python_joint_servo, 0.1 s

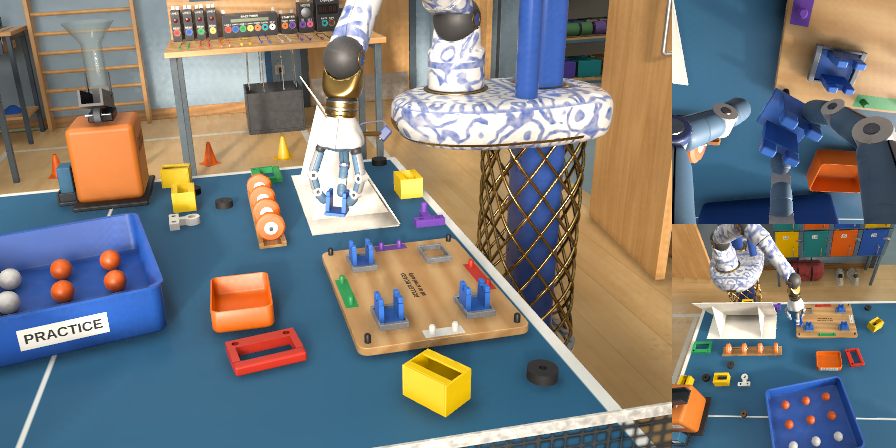R joints -46 51 6 81 -10 41 -13, 437 441 132, 10 8 -99, 33 94 11, 46, tips 0 -39 147, 25 12 149, -25 11 149. Torso joints 591. Base. Camera 620 1656 566, -13 -92 -37, -99 16 -5
arm.servo_j([-0.809, 0.897, 0.105, 1.420, -0.171, 0.708, -0.232])
arm.gripper.move(0.046)
arm.move_thumb(0.000, -0.039, 0.147)
arm.move_index(0.025, 0.012, 0.149)
arm.move_middle(-0.025, 0.011, 0.149)
torso.move(0.591)
base.move(0.000, 0.000, 0.000)

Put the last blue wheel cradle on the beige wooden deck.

arm.servo_j([-0.892, 0.858, 0.120, 1.499, -0.205, 0.663, -0.220])
arm.gripper.move(0.032)
arm.move_index(0.014, 0.010, 0.146)
arm.move_middle(-0.014, 0.009, 0.145)
